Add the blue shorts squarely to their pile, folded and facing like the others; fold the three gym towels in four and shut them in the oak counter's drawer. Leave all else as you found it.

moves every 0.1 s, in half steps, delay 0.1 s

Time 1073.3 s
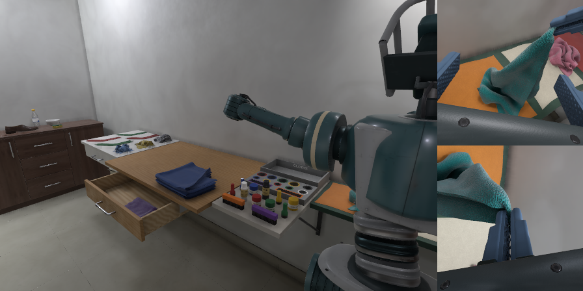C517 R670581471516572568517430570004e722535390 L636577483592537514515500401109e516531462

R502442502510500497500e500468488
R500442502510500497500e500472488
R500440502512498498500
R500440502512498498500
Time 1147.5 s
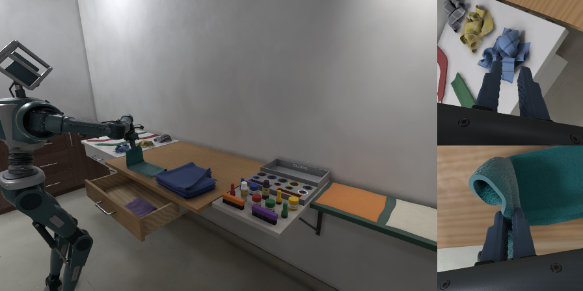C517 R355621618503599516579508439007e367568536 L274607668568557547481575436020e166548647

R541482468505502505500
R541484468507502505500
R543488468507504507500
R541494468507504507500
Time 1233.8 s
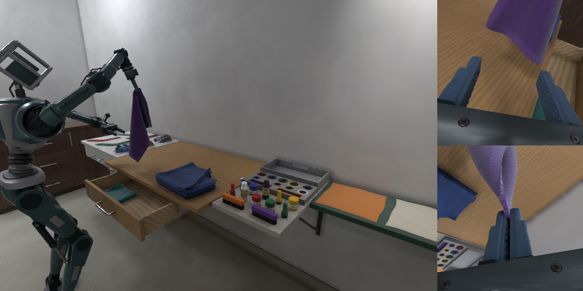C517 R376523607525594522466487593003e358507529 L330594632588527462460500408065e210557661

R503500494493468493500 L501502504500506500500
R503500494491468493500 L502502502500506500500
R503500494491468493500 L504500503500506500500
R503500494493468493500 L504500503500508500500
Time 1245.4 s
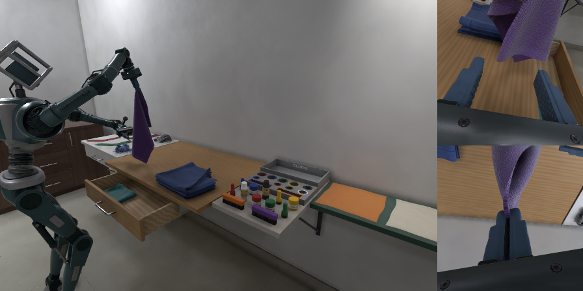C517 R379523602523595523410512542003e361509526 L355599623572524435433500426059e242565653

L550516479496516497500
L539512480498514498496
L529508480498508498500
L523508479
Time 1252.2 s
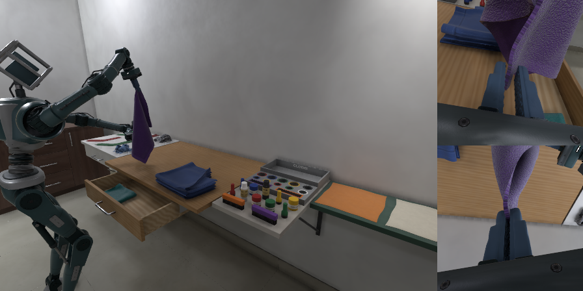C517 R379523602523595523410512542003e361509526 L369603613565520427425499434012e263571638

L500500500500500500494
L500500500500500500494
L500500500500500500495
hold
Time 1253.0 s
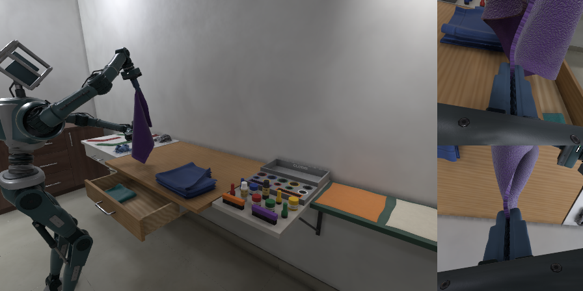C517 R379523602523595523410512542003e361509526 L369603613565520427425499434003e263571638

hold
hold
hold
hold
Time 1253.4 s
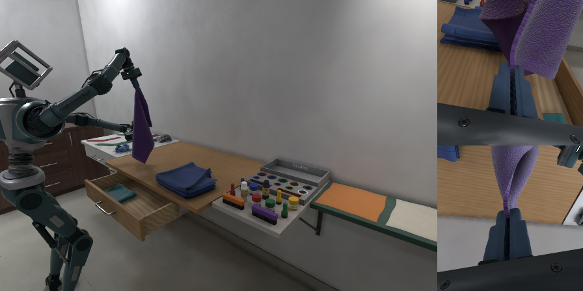C517 R379523602523595523410512542003e361509526 L369603613565520427425499434003e263571638

hold
hold
hold
hold
hold
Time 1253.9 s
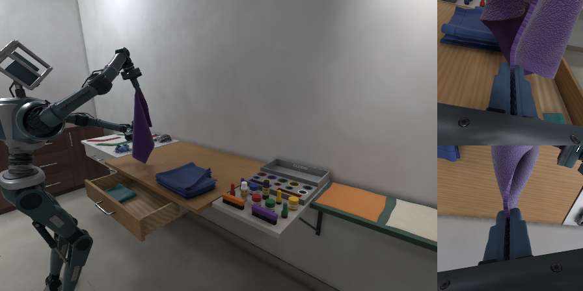C517 R379523602523595523410512542003e361509526 L369603613565520427425499434003e263571638

hold
hold
hold
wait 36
R503500492504506503500 L489488504508496501500
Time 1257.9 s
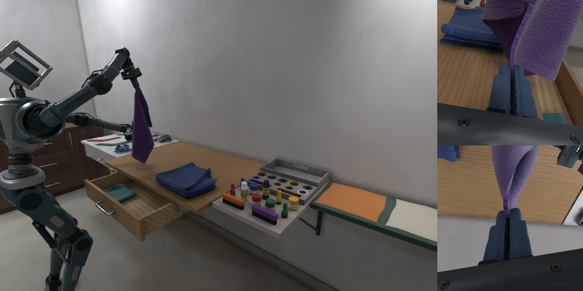C517 R379523602523595523410512542003e361509526 L369603613565520427425499434003e263571638

R508500485509516507500 L481478507516492502500
R509502481513520510500 L474474510520490501500
R507504481512520512500 L475476508518492503500
R509504481510520512500 L474476510518492503500
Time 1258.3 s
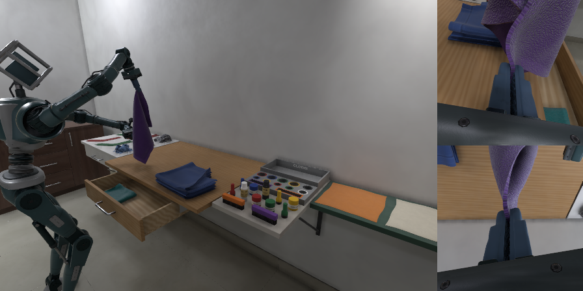C517 R380523600521594526414505551003e362511522 L366600614568528432429505430003e256566646

R511504481511520510500 L476476511518492503500
R509506483513520510500e509506467 L476476511520492501500
R507508483512520512500 L478476509520492501500
R509508483510520512500 L478478509518490503500
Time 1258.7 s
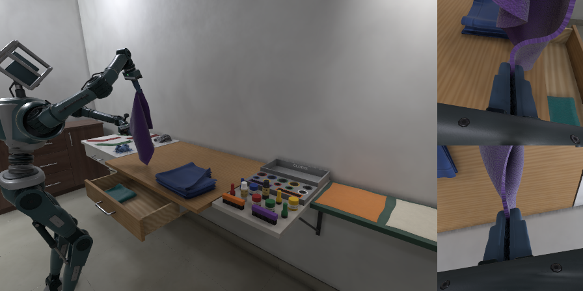C517 R382525596518593531422494563003e365513516 L361595616572538441433514427003e248555652

R509508483510520512500 L478480511518490503500
R507510483513520510500 L476478509518492503500
R507510483513520510500 L478478509518492503500
R509510483511520510500 L478480509518492503500
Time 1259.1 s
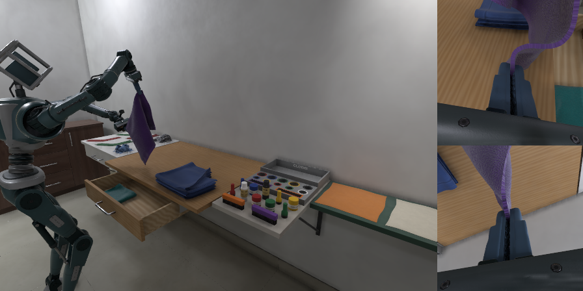C517 R384527592516592537433482572003e367516509 L356590618575546452438523425003e243542654

R508512485510520512500 L478482509520492503500
R506512485510520512500 L478480509520490503500
R506512485513520510500 L481480507518490503500
R506512485513520510500 L481484507518492503500
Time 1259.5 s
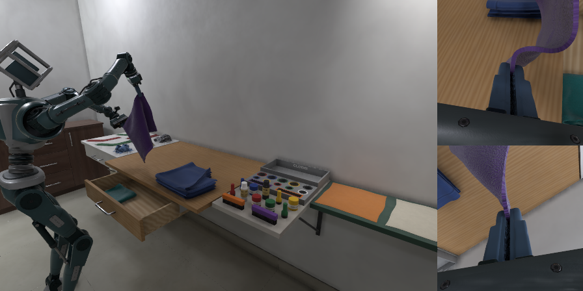C517 R385529589514590542447471580003e368519503 L351586620577554464442533425003e240527652

R506514485513520510500 L481486507518492503500
R504514484511520510500 L481484507518492503500
R504514484511520510500 L481484507520490503500
R504514486510520512500 L481486505520490503500
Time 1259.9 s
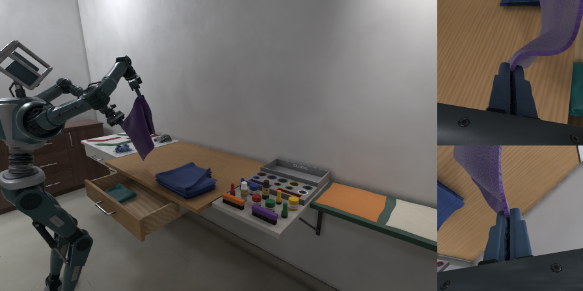C517 R386532586515587548461461584003e369523496 L347583622577559477446542427003e240512646

R504518486512520512500 L481488505518492501500
R504522486513520510500 L481488507518492501500
R504526484511520510500 L479486507520490503500
R507530483510520512500 L479486507520490503500
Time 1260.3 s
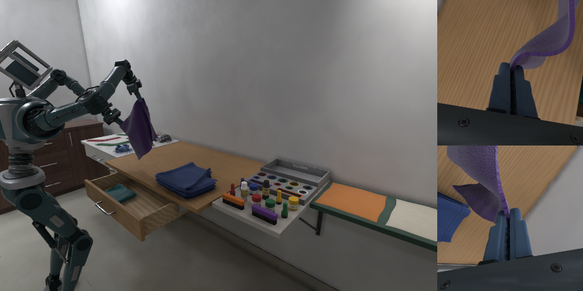C517 R387536583516583553477451584003e369528490 L343580623578562490451551430003e241499634

R506532485513520510500 L479486507518490503500e501462452
R506536487513520510500 L479488507518490503500e495474467
R504538486511520510500 L479488507520492503500e494476469
R504538484510520512500 L479490505520492503500e495478467
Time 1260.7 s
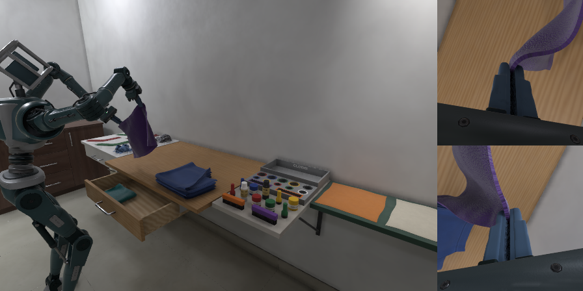C517 R388542580518580557492444582003e368533482 L338578624577564503454559433003e241490623

R504540484512520512500 L479488505518490503500e497478465
R504542484513520510500 L479490505518490503500e499480464
R504542484511520510500 L481488505518490503500e500480462
R504544486511520510500 L481490505518492503500
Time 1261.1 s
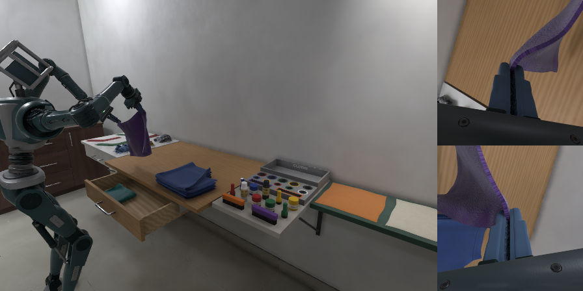C517 R389552576521576561510436576003e366539475 L333575626575563519458568440003e240485616

R502544488510520512500 L483490504520492503500
R502542488512520512500 L483492504520490503500e509486453
R502540486513520510500 L485492504518490501500e508492463
R501538490511520510500 L488494502518492501500e507494469
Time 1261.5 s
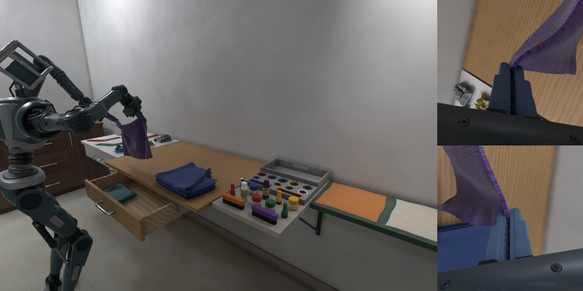C517 R390561573525573564527432568003e364544468 L329573627572561533460575447003e241482606

R501538492511520510500 L488494500518492503500e508496471
R501534492513520510500 L490494501520490503500e510498475
R499534492511518510500 L492496501518490503500e513502484
R497530493507512507500 L494502497510494501500e508504499
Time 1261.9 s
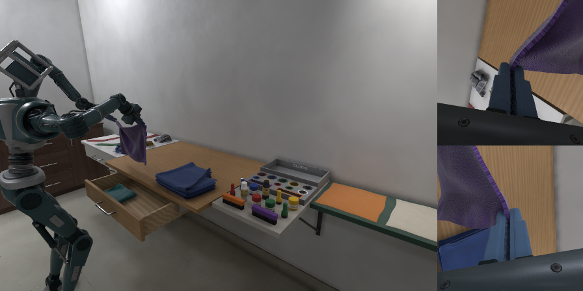C517 R390569571529569566541429557003e360547463 L327572627568557546462581456003e243481600

R497528495 L494508497
R495528495 L495518495e506510525
R497526493 L497522495e511514536
R497526495 L497528495e514520542
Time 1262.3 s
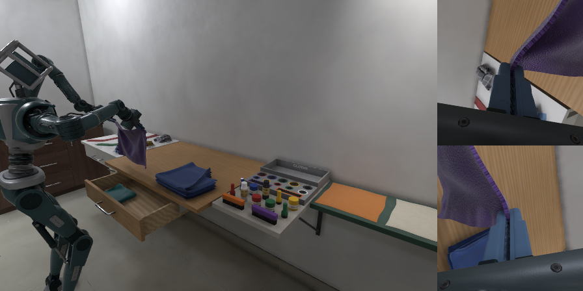C517 R389576570531568566546428552003e359549461 L325574627567555550463583458003e245482602

R496526497 L497532495e515526549
R496524497 L497536495e517532551
R497522495 L496534497e517532547
L498522498e512520530
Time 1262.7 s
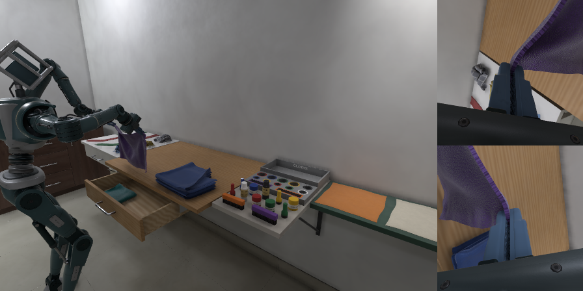C517 R389581569531568566546428552003e358550459 L325579626567555550463583458003e248487612

Le504508511
R500500500
hold
hold
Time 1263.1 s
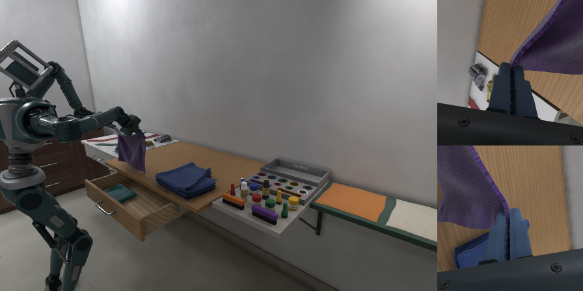C517 R388583569531568566546428552003e357550459 L324583625567555550463583458003e249490616

hold
hold
hold
hold
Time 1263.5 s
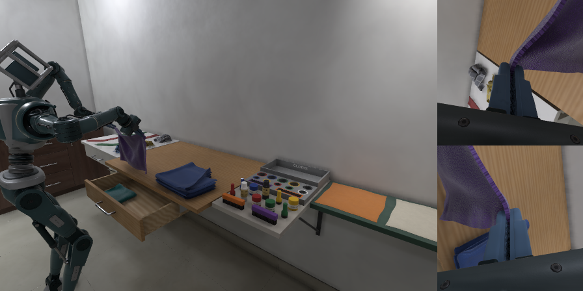C517 R388583569531568566546428553003e357550459 L324583625567555550463583458003e249490616

hold
hold
hold
hold
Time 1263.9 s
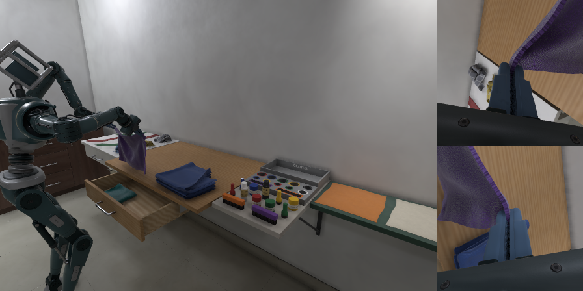C517 R388583569531568566546428553003e357550459 L324583625567555550463583458003e249490616

hold
hold
hold
hold
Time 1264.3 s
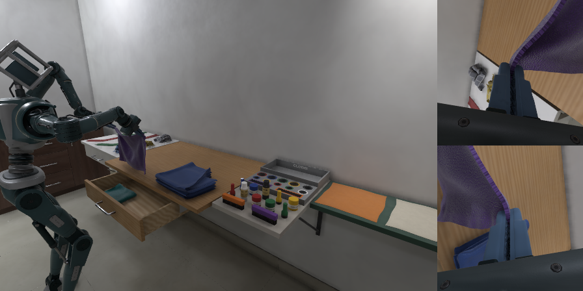C517 R388583569531568566546428553003e357550459 L324583625567555550463583458003e249490616

hold
hold
hold
hold
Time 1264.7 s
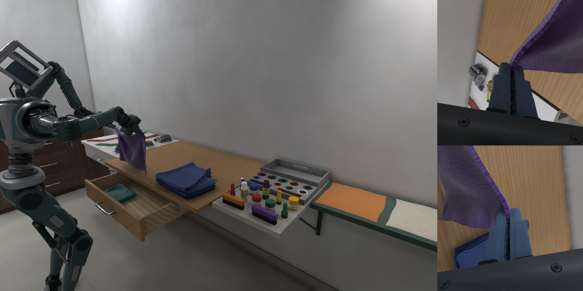C517 R388583569531568566546428553003e357550459 L324583625567555550463583458003e249490616

hold
hold
hold
hold
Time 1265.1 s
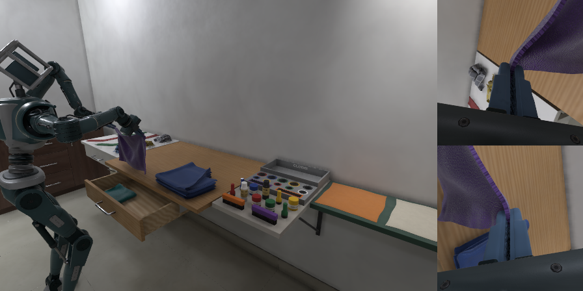C517 R388583569531568566546428553003e357550459 L324583625567555550463583458003e249490616

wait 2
R506508501 L501508506e502508512
R510516503 L503516510502500500500e506518527
R513520508 L506522515e507524533
R515522510 L508522517e507526533
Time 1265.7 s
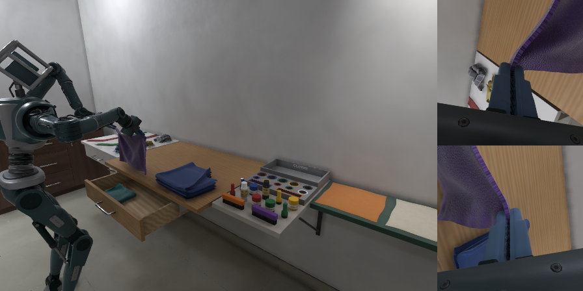C517 R389585569531568566546428552003e358550459 L325585626567555550463583458003e250492618

R516522513500502500500 L510522518e504530539
R516522514 L512522518500502500500e502536545
R519524519 L515524520e501540547
R521526521 L519526523e501546547
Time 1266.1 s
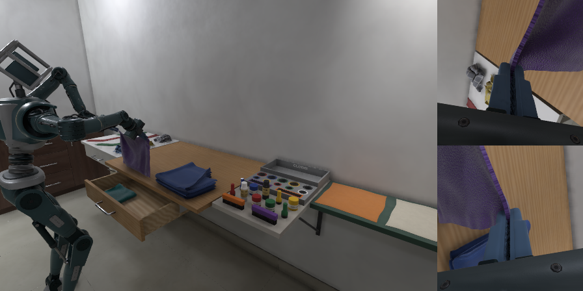C517 R393589572531568566546428552003e360549462 L327589630567555550463583458003e251499627

R524526526 L522528528e503550545
R524526530 L524528530e502550543
R524528530498500502500 L526528530e500552538
R526530528 L526530528500500502500e501554535
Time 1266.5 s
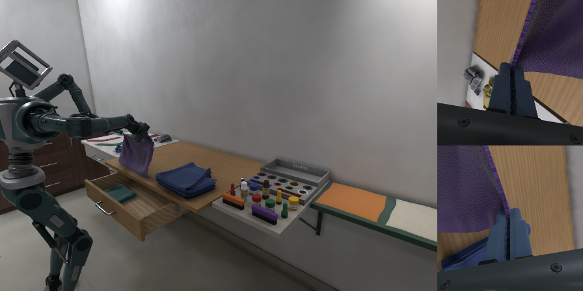C517 R397594577531568566546428552003e364549469 L331594635567555550463583458003e252509636

R524528526 L523530526e499554532
R523528526 L521530523e500552528
R521530523 L519532523e503542519
R519532523500500502500 L519532523e509532509
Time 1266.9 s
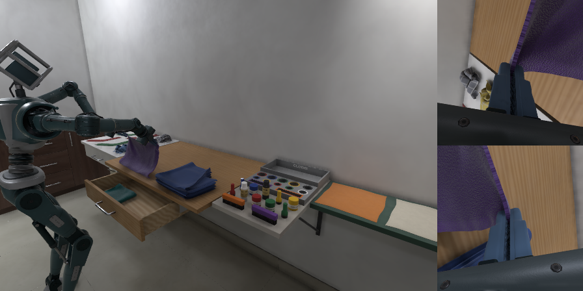C517 R403601583530569565546429553003e368549476 L337601642567556550462583458003e252521643

R519532521 L519532521500500502500e512528504
R519534521498502502500 L519534521
R519536521e513502536 L519536521498500502500
R517536521e511500536 L517538521
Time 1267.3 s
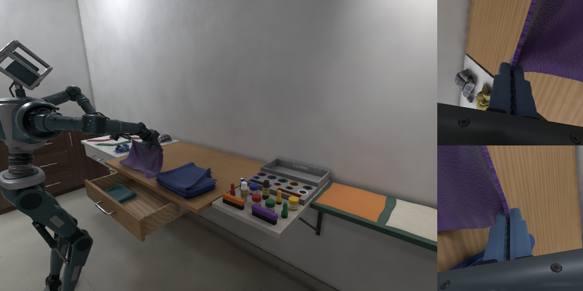C517 R407609588530570565547430554003e371550483 L341609647566556550462582458003e254528644

R517538519500500502500e509506536 L515540518
R516538514498500502500 L514538516498502502500
R509524509 L508522511
L501508504500500500500
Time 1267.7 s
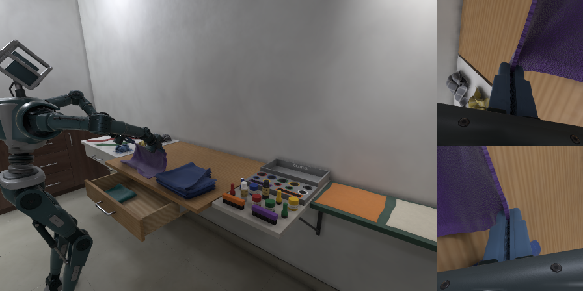C517 R411617592529571564548431555003e373551491 L345617651566558548461581456003e257534645

hold
L500498498
R500500500500500502500
hold
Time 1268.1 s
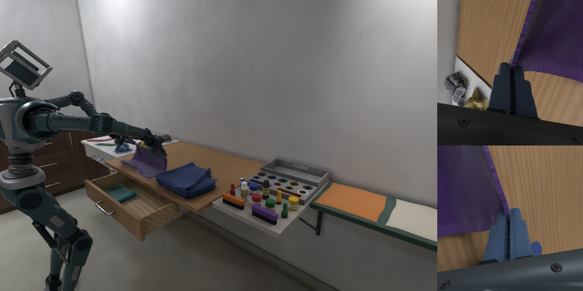C517 R411618593529571564548431555003e373551492 L345618651566558548461581456003e257535645

hold
hold
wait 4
R492480489 L490480488
R481460475502500500500 L481460477
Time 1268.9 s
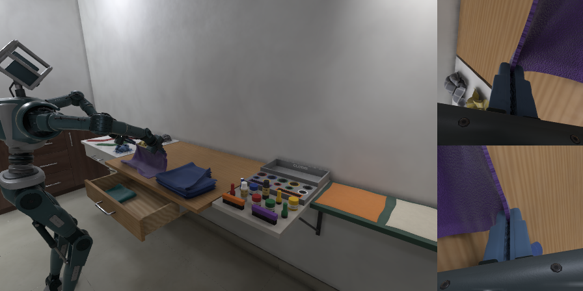C517 R411618593529572564548432555003e373551492 L345618651566558548461581456003e257535645

R476452470504500499500 L478450472502500498500
R476454472 L478454472
R478456472 L478456472
R478454472502500500500 L478456472500498498500
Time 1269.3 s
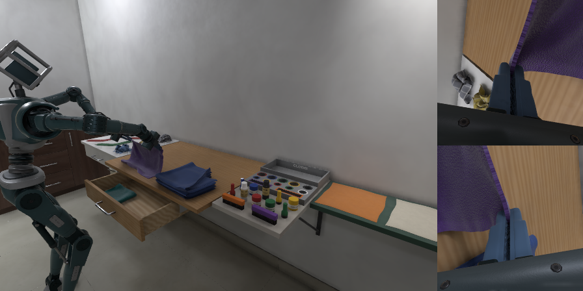C517 R407610588529570565548430554003e370549483 L341610646566557549461582457003e254527645

R476452472 L476452472
R476452474 L478450472
R477448474502500498500 L477450474502500500500
R477448474 L477450474
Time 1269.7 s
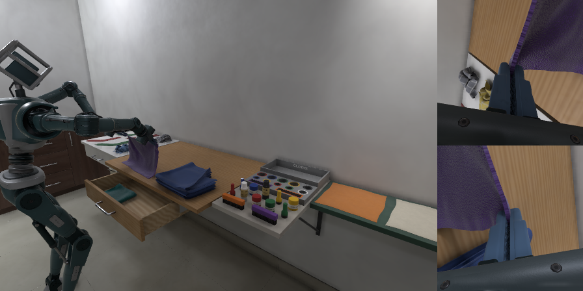C517 R402599581530569566547430553003e367548474 L336598640566556549462582457003e250519643

R477450474 L478450472
R476458472 L476456472500500498500
R474466472 L476466470
R472478470 L474476470
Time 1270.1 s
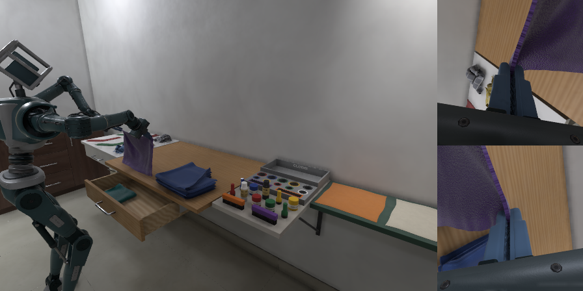C517 R397588575530569566547429553003e363548466 L330588634567556550463583458003e246510641

R469486463 L469484465500500502500
R464494456 L464494458497500504500
R458498453498500502500 L461498452495500503500
R458500453497500504500 L459498451495500503500
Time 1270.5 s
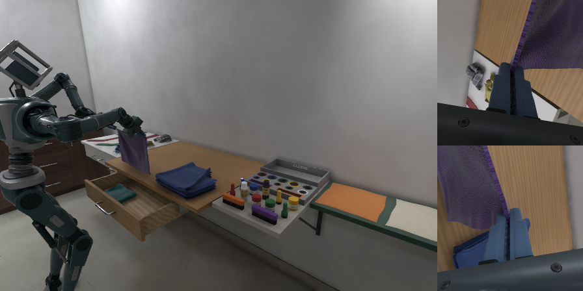C517 R390584567530569566547429553003e357550458 L323585626566557549462582457003e244506639

R462500458497500504500e461518462 L462498458495500503500
R467502463e466520471 L469502463495500503500
R474510470497500504500 L476510470497500504500
R481520477 L481520475497500504500
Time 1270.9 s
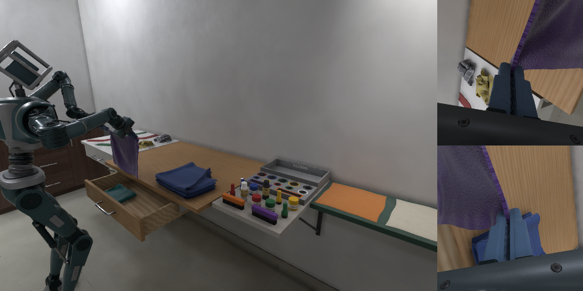C517 R381584558529570565547430554003e349554450 L315584617565560547460579454003e244503637

R485530482498500502500 L485530482
R486538484497502504500 L486538484498500502500
R490536488497502504500 L488536488498500502500
R495530493498500502500 L493530493498500502500
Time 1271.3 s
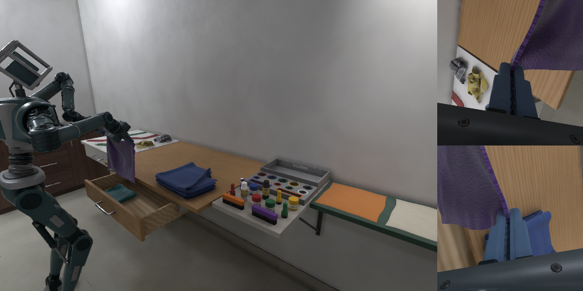C517 R377590554528572564549432555003e344555446 L311590612564562546458578453003e248506636

R502520502 L502518502
R510510512500500500500 L512510514502500498500
R523504526 L522504528504500499500
R531502535502500498500 L529502535504500499500
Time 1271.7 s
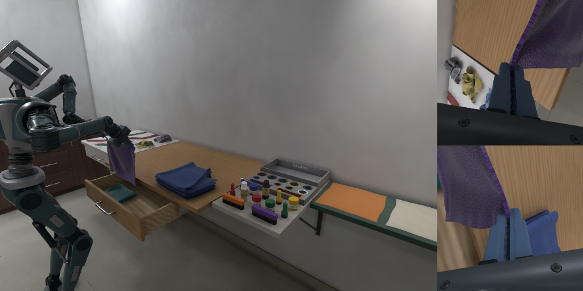C517 R378595554527573563549433556003e345554447 L312595613563562546458577452003e251509636

R537502540 L534502541505500497500
R538502542502502498500 L536502544
R538502544502502498500 L536504544503500496500
R536504542 L536504542503500496500
